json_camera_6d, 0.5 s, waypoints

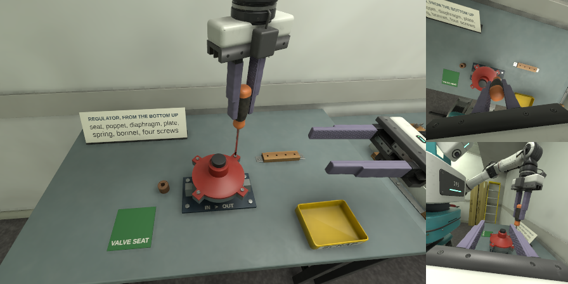R 201 12 335, -100 0 0, 0 -72 70, 71. L 58 -69 395, 0 70 72, 88 -34 32, 29. Base. Head 0 46. Camera 489, 0 -70 -72
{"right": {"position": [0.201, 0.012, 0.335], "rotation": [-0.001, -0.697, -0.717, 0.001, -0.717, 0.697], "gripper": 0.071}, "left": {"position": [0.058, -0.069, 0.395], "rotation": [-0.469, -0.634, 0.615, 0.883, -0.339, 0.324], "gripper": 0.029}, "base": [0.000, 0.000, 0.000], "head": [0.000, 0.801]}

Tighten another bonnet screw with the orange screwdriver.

{"right": {"position": [0.201, 0.012, 0.335], "rotation": [0.001, -0.697, -0.717, 0.000, -0.717, 0.697], "gripper": 0.071}, "left": {"position": [0.060, -0.064, 0.400], "rotation": [-0.941, -0.242, 0.235, 0.338, -0.678, 0.653], "gripper": 0.000}, "base": [0.000, 0.000, 0.000], "head": [-0.003, 0.800]}
